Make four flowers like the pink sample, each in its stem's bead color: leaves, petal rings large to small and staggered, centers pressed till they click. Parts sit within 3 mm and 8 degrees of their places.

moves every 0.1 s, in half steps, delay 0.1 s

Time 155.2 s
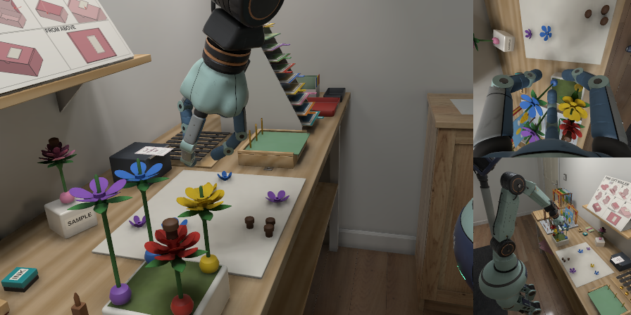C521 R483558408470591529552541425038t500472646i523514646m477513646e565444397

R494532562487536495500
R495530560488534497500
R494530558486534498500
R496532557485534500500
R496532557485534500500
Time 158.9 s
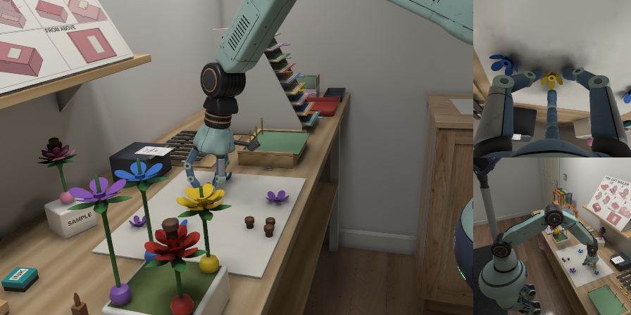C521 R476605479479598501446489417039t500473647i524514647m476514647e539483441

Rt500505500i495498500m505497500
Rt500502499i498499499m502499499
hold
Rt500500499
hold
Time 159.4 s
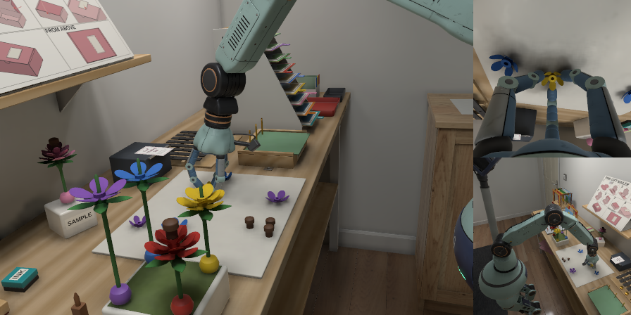C521 R476605479479598501446489417029t500477646i520512646m482510646e539483441

hold
Ri500499500
R500496500
R500486500
R500474500
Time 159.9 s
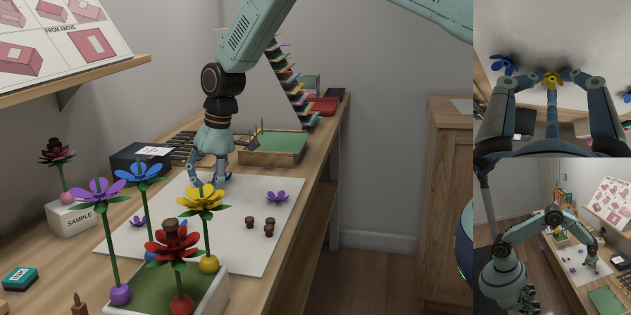C521 R476605479479598501446489417029t500477646i520512646m482511646e540482441

R500462500
R500456500
R500462500
R500474500
hold
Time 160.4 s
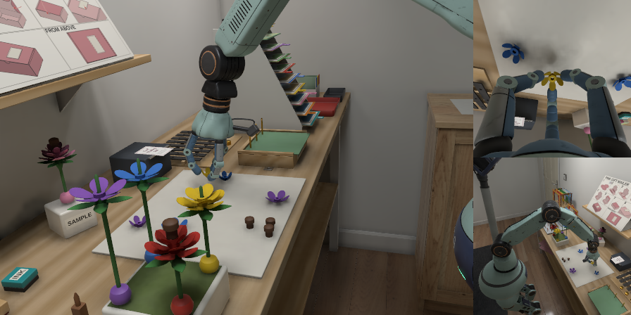C521 R476595479479598501446489417029t500477646i521512646m482511646e542476439

hold
hold
R502488475500502500500
R503472450500508500500
R506458427501518497500
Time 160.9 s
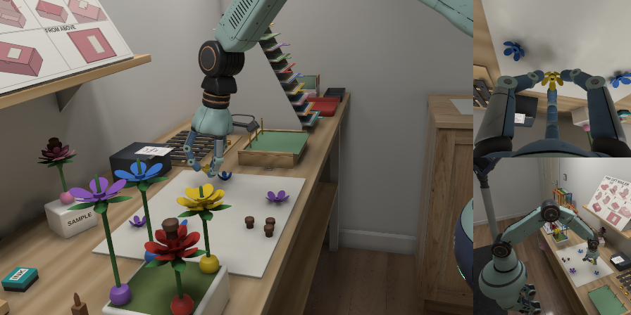C521 R477592476479598501444489418029t500477646i521512646m482511646e543473435

R507452411499526494500
R505452407497532495500
R505454412497536495500
R506456418497536493500
R505458421497538493500
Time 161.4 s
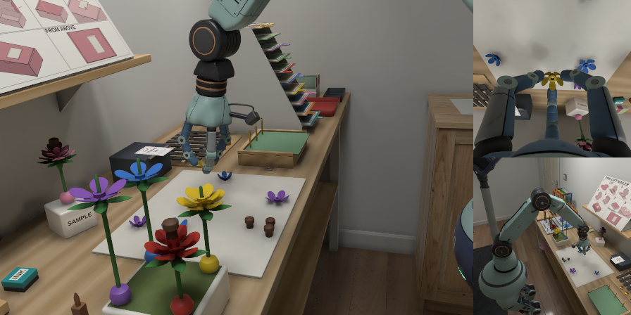C521 R478580453484599506423492436029t500477646i521512646m482511646e548460420

R504460423497538493500
R505462425495536494500
R506462427495536494500
R506462427495538494500
R505464425496538495500
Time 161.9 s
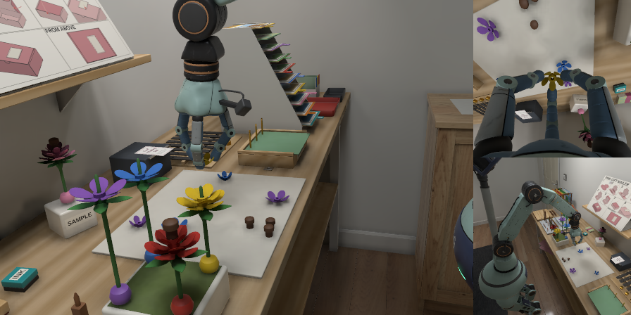C521 R480569432493599507406496466029t500477646i521512646m482511646e552453409

R504464423494538496500
R505462421493538494500
R506462418493536494500
R506462413494536496500
R507462406494534496500
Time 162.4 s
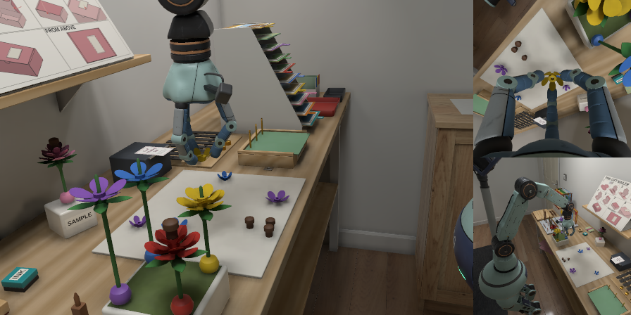C521 R482558410499600504400499501029t500477646i521512646m482511646e556449401

R506466404494530496500
R507474411495522498500
R506490431496512500500
R504502456
R502504479
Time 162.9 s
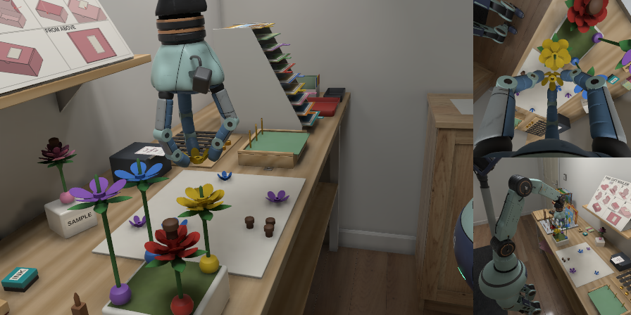C521 R484552388502600501402501522029t500477646i521512646m482511646e559448395

R499502494
hold
hold
hold
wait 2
R502512495500502500500
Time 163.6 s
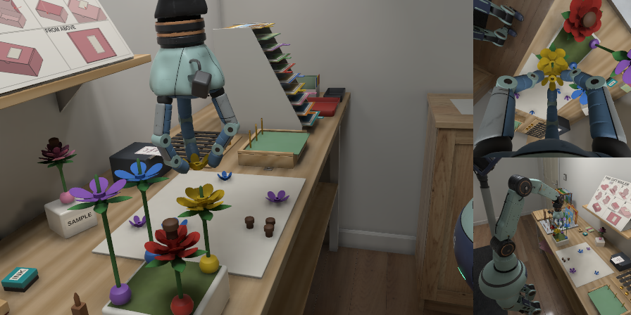C521 R484552386502600500402502522029t500477646i521512646m482511646e558448395

R503524488
R504524489
R502516495
R501512497
R500512500
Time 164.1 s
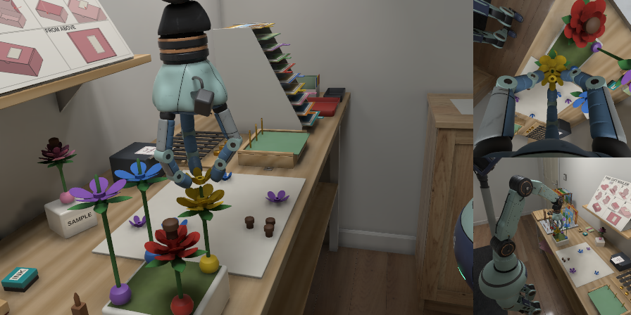C521 R485558384502600500403502523029t500477646i521512646m482511646e557449394

R500512500
R500514500
hold
hold
hold
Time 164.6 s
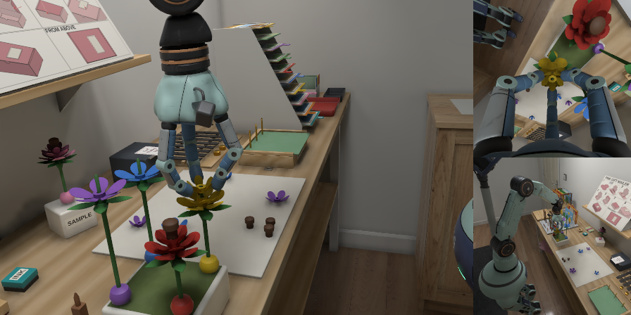C521 R485560384502600500403502523029t500477646i521512646m482511646e556450394

hold
Ri499500500
Rt500498500i502501500m498501500
Rt500496500i503502500m497502500
Rm497502500
Rm497502500
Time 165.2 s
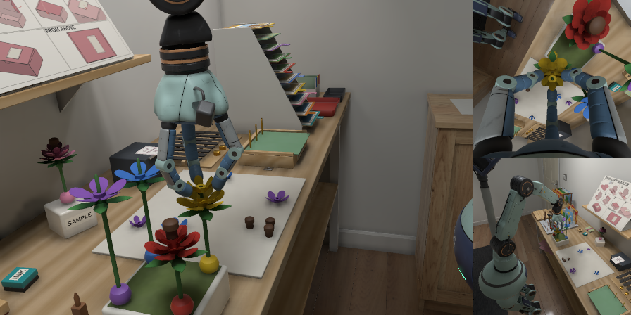C521 R485560384502600500403502523034t500474646i522513646m480512646e556450394

Ri501500500m497502500
hold
R500498500
hold
R500492500
R500484500
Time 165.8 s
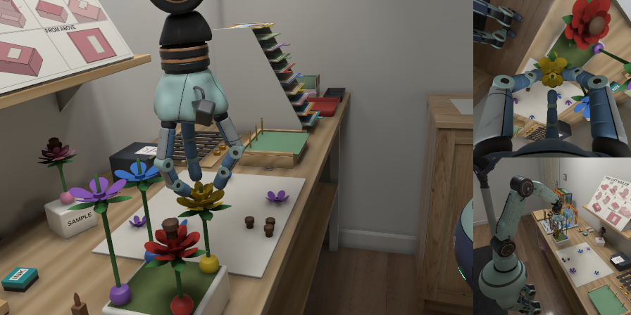C521 R485560384502600500403502523038t500473646i524513647m477514646e556450394

R505476515501498497500t500501500i498499500m501499500
R511472543502494499500t500505499i493496498m506496498
R519482569500486500500t500501500i498499500m501499500
R525506583500480500500t500505498i494496497m506497498
R524530586500474500500t500501500i499500500m500500501
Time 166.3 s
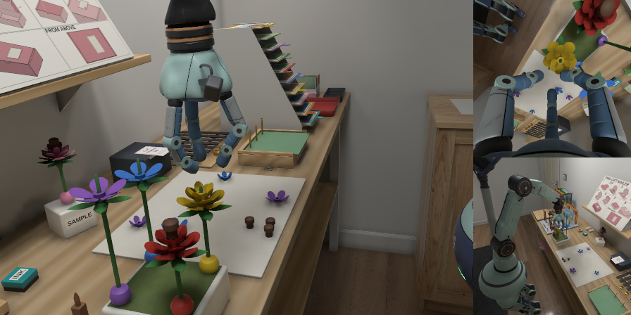C521 R487555395502600500401502515031t500476646i520511646m480512645e561447398

R522548580500470500500t500505499i494497498m505497498
R521558574500468500500t500497501i503502501m497501501
R520564566501466502500t500498501i503502502m498501501
R518568562501466502500
R517572560501466502500i502501501m499501501
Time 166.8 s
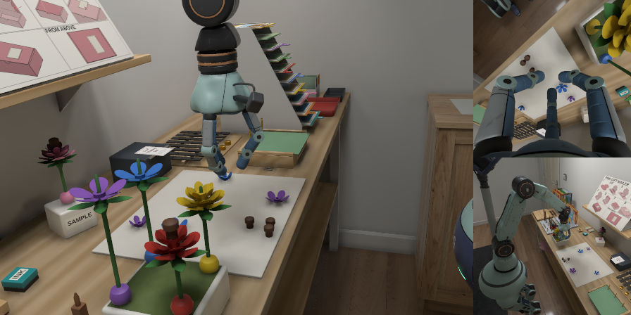C521 R493569415501600500401501486030t500476646i519511646m480511646e557450406

R515576557501468502500
R516578554500470500500
R515576552500474500500
R513572547503480501500
R511560537503488501500
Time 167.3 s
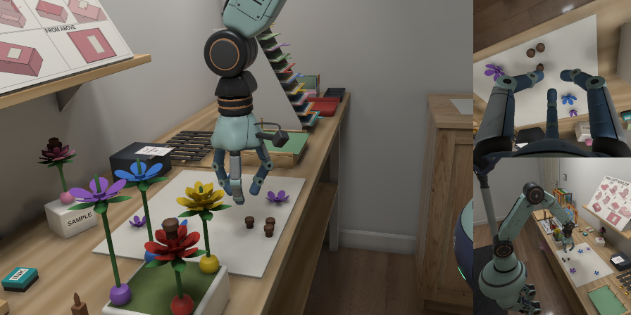C521 R498590430500600499409500459032t500476646i520512646m479512646e547459415

R507542525500494500500
R504522514
hold
R500502500
hold
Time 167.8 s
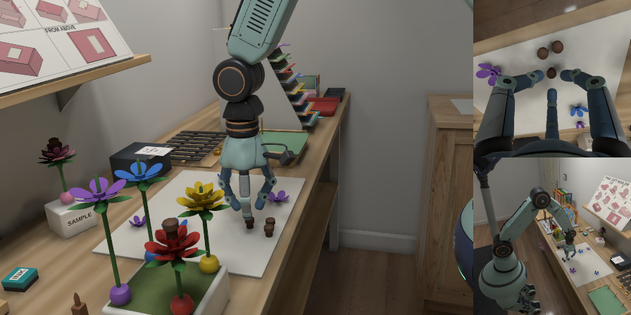C521 R499598435500600499410500456032t500476646i521512646m479512646e544463419

R500500500500498500500
hold
hold
R502512499
R503526501
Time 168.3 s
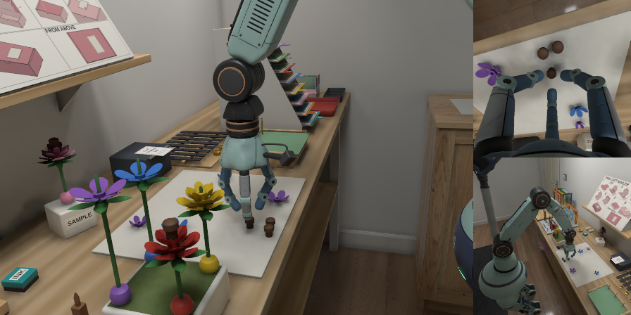C521 R499598435500600500411500455032t500476646i521512646m479512646e544463419

R503530501
R502522499
R502512499
hold
hold
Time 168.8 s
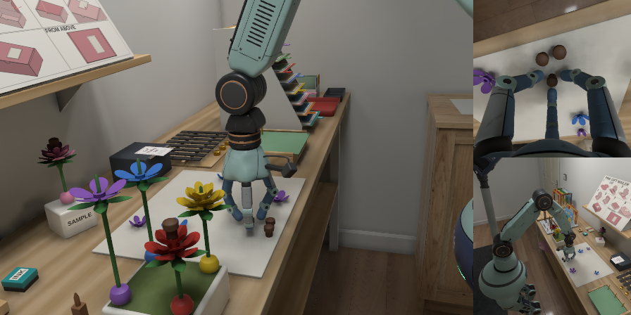C521 R500604435500600500411500455032t500476646i521512646m479512646e541466420

Rt500504500i496498500m504498500
hold
Rt500504500i496498500m504498500
Rt500504500i496497500m504497500
Rt500504500i496497500m504497500
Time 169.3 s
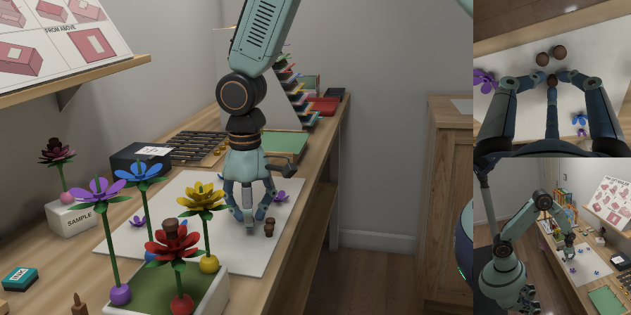C521 R500604435500600500411500455022t500481646i516510647m483510647e541466420

Rt500504500i496497500m504497500
Rt500504500i496498500m504498500
Rt500501500i499500500m501500500
Rt500503498i495498497m505498497
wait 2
Rt500502499i496498498m504498498
R500498500
R500492500
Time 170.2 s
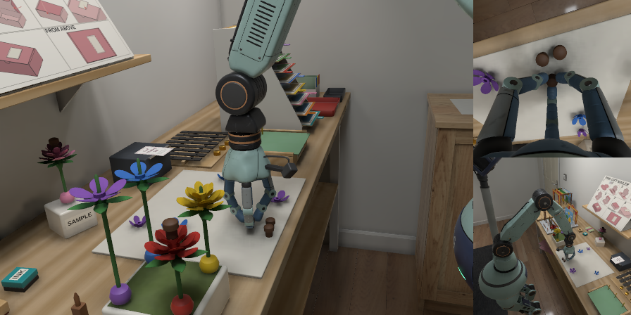C521 R500604435500600500411500455015t500484646i513508646m486508646e541466420

R500482500
R500466500
R500456500
R500458500
R500468500
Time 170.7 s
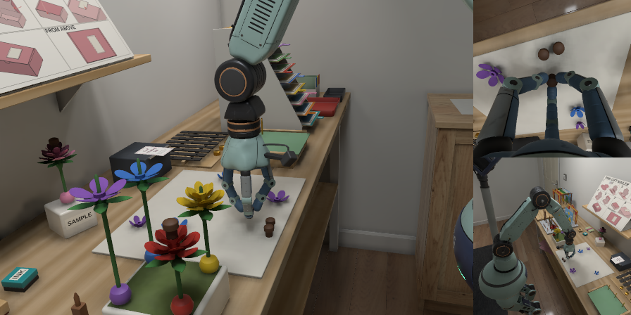C521 R500596435500600500411500455015t500484646i513508646m486508646e546461418

R500482500
hold
hold
hold
R493484479
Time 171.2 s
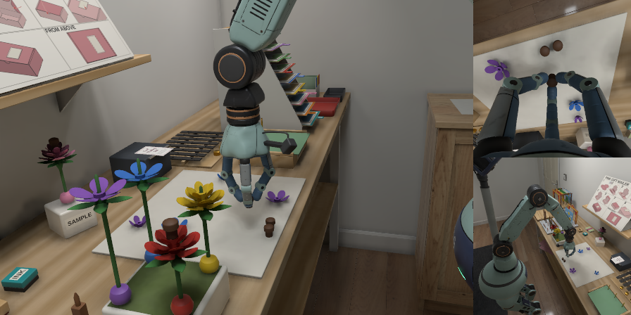C521 R500593435500600500411500455015t500484646i513508646m486508646e547459417

R487464458
R483444440
R481430430
R479422426
R479422426
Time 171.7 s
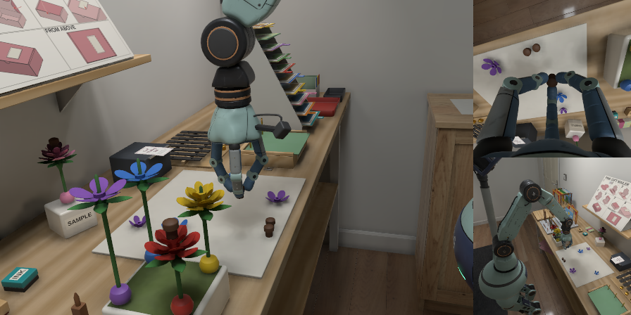C521 R495577419500600500411500455015t500484646i513507646m486508646e554452407

R477422427
R479426426
R477428422500500500500
R476434421
R475448417
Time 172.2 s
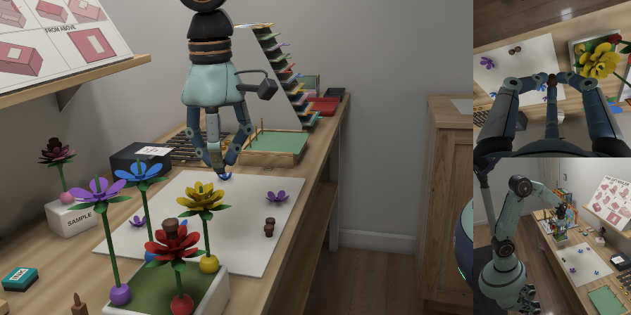C521 R489557398500600501411500455015t500484646i513508646m486508646e562446399

R475464417
R480484434
R488498455498500501500
R493502479
hold
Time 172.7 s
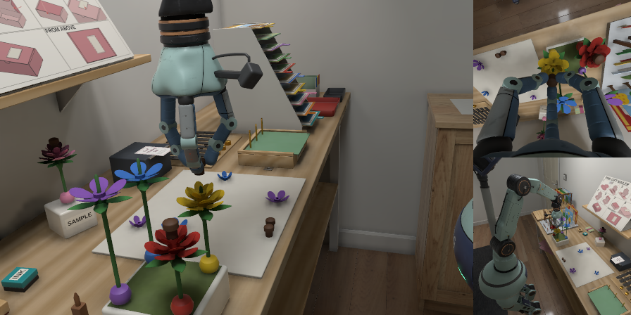C521 R485552383500600500411500455015t500484646i513508646m486508646e560447394

hold
hold
hold
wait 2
R502504499506500504500
R505506496511500510500
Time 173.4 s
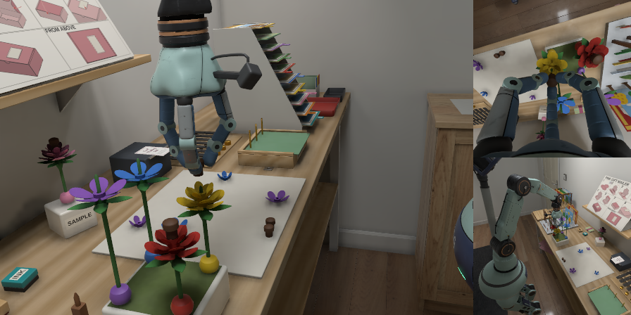C521 R484552383499600501411500455015t500484646i513508646m486508646e560447394

R506508495516500515500
R506510495518500516500
R505508496517498514500
R503506497511498510500
R501508497504500505500
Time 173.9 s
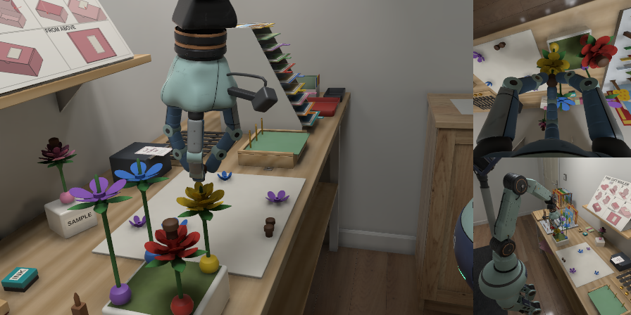C521 R485554382487598515412495454015t500484646i513508646m486508646e564445391

R502510499
R500510500
R500510500i497497498m503497498
R500512500
R500512500
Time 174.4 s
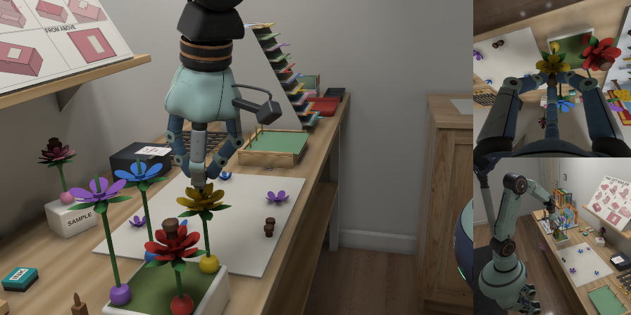C521 R486557382486598516411495454015t500484646i513507646m486507646e563446391

R500508500
hold
hold
Rt500501500i499499500m502499500
R500500500t500499500i501500500m501500500
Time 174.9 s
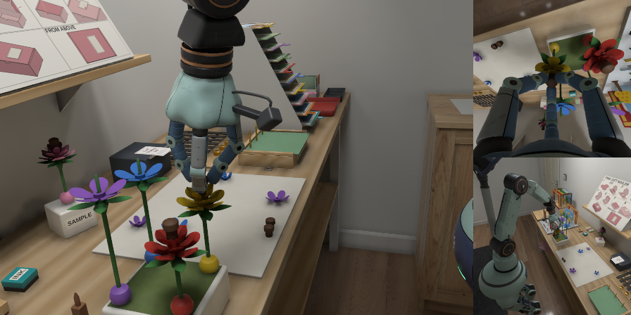C521 R485558382486598516411495454015t500484646i513507646m485507646e562446391

R498500501496500495500t500498500i502501500m498501500
R497500503489500490500t500496500i504502500m497502499
R498500505483500486500t500495500i504503500m496502499
R498498505481500482500i504502500
R495498504484500485500i503502500m498502500
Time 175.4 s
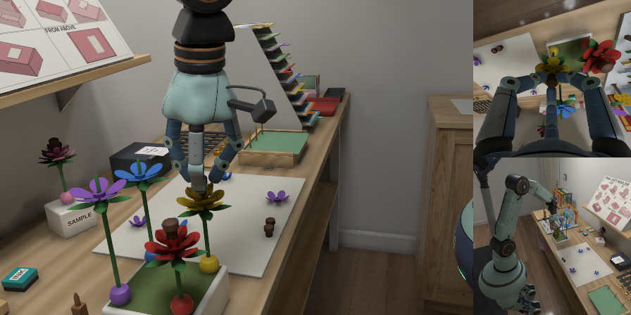C521 R485558383494600507411498454024t500479646i516509646m482509646e559448393

R496500502490500492500i503502501m499502501
R500500500494500496500t500499501
hold
Rt500499500
hold
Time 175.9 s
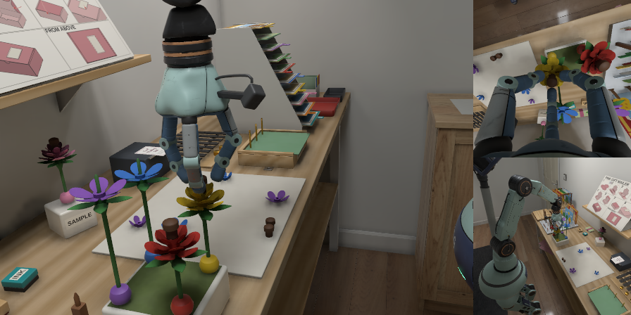C521 R485558383500600500411500454030t500477646i520511646m480511647e558449394

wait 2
R498502501
R499502503t500505500i496498500m505497500
hold
Rt500505500i496498500m505497500
Rt500505500i496498500m505497500
Rt500505500i496498500m505497500
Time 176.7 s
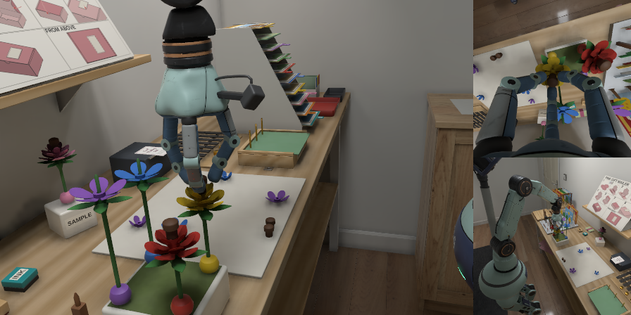C521 R485558383500600500411500454021t500482646i516509647m484509647e557449394

Rt500505500i496498500m505497499
Rt500501500i499499500m503499499
Rt500511494i485491491m517491490
Rt500522486i472484478m529483477
Rt500529479i464480467m537479466
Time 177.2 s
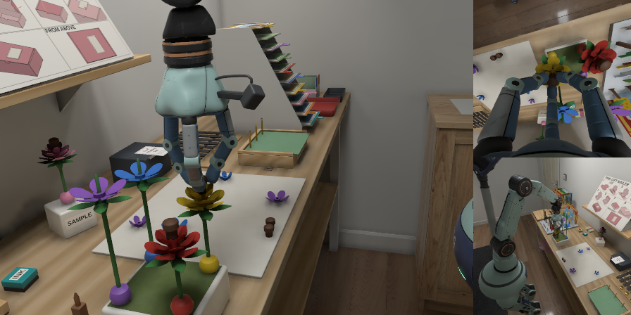C521 R485558383500600500411500454014t500486647i514508647m487507647e557449394

Rt500523485i470483476m531482475
Rt500519489i474485482m527485480
R500502500i474485481
R500506500
R500508500
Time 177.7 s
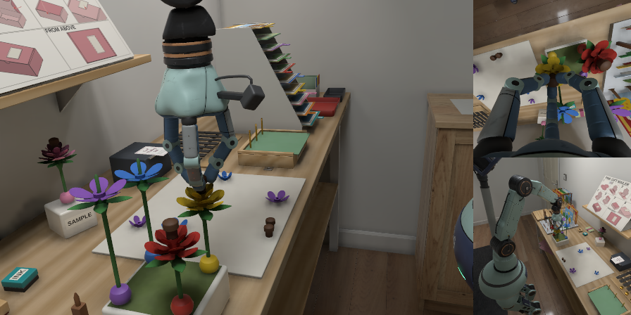C521 R485559383500600500411500454012t500487645i513507646m488507646e557449394

R499512498t500521488i472484479m529484478
R499516498t500523485i469482475m532482474
R500520500t500526483i467481472m534481470
R500524500t500527481i466480470m536480468
R499528498
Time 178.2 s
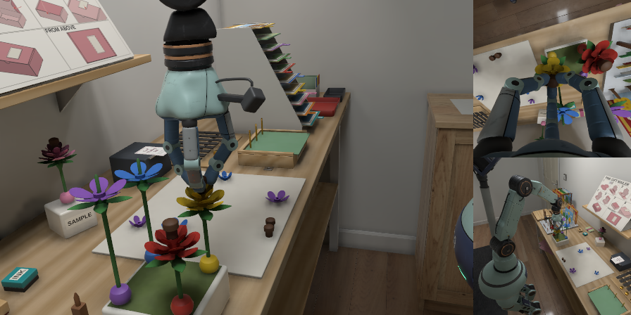C521 R485559383499600500411499454011t500487645i513507645m488507646e557449394

R501530497m535480469
R501530497
hold
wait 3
R499520498
R501510497
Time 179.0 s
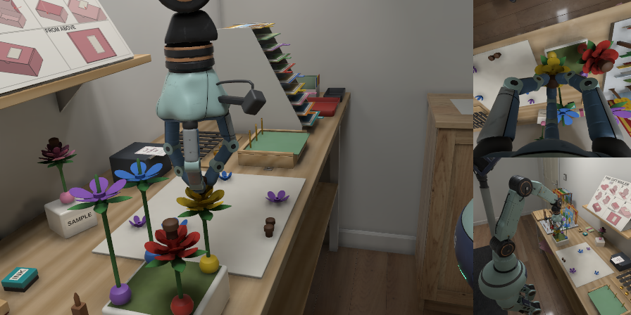C521 R485559383499600500411499454011t500487644i512507645m488506645e557449394

R502506499
R502500499
R502498499
R502496499
hold
hold
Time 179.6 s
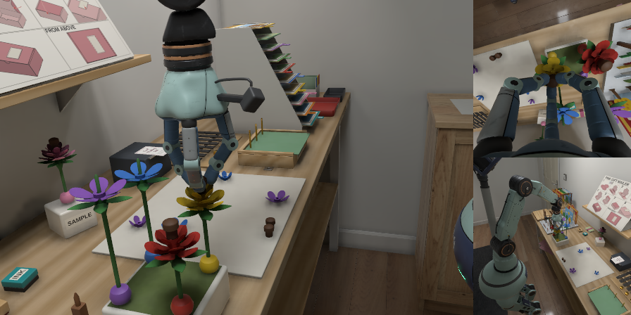C521 R485559383500600500411500454012t500487645i513507645m488506646e557449394

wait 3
R502500499t500515492i481489488m520489487
Rt500499500i499500500m501500500
R502502499t500498500i502501500m498501500
Rt500496500i503502500m497502500
Ri503501500
R500498500i502501500
R500480500t500498500m499501500
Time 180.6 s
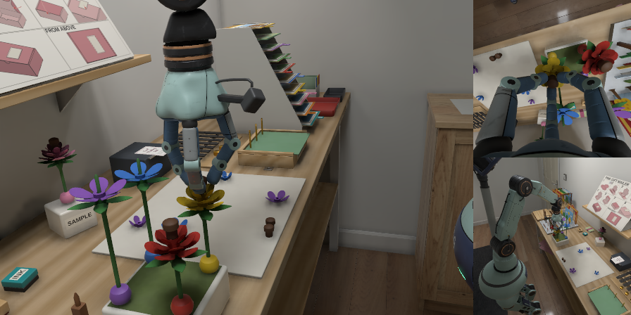C521 R485559383500600500411500454020t500483645i516509646m484508646e557449394

R498464505t500494500i505503500m494504500
R491460528500498500500t500486501i512507501m487508500
R483468559503494501500t500486501i512507501
R481490584503488503500t500490501
R483516596502482504500
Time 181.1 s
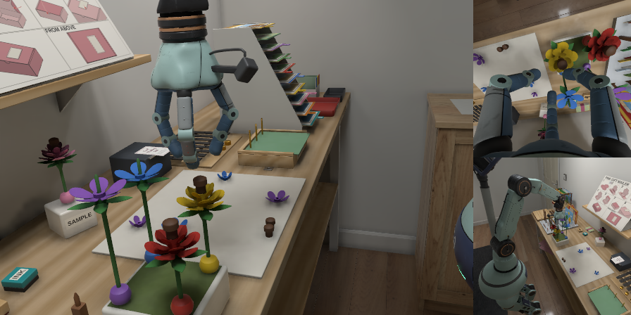C521 R482551395499600501413499450048t500468646i528516647m472516646e559447398

R485542595503480505500
R487558590504478505500m499501500
R485570582505474506500
R480576575503474507500
R475582569503476507500
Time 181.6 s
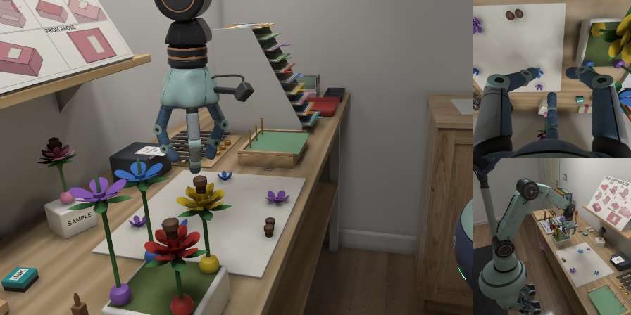C521 R477567418493600501427496432051t500466646i529517647m471517646e551454406

R472586564503476507500
R466588555503476507500
R459588550503478505500
R453584542501482506500
R452576533501488506500
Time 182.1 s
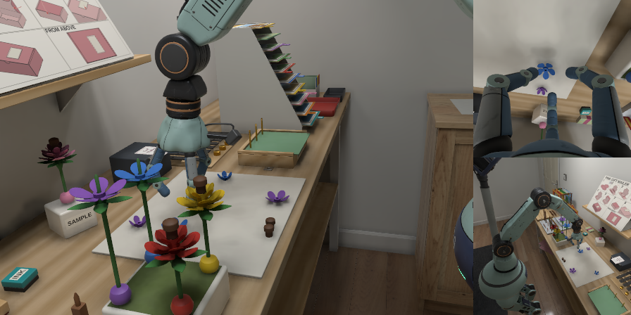C521 R467591433488599501443494418052t500466646i529517647m470517646e537470416

R462558522502494504500
R475538512501496502500
R488518503
hold
hold
